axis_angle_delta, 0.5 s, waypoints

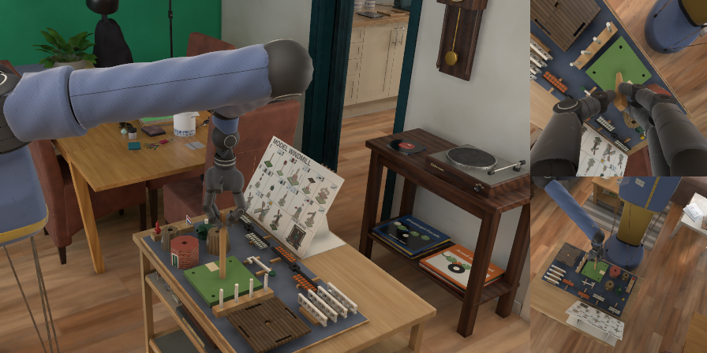R 657 -160 237, -1 0 -100, -65 76 1, 2, tips 0 -16 176, 15 8 177, -15 9 178. Base. Camera -174 -1420 1126, 55 71 -44, 80 -60 4

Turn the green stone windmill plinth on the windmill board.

position: -0.1 0.0 7.1; rotation: -0.19 -0.98 0.06 0.2; gripper: 0.0; thumb: 0.0 2.5 -1.3; index: 0.0 -2.0 -1.0; middle: 0.0 -2.2 -1.1
base: 0.0 0.0 0.0
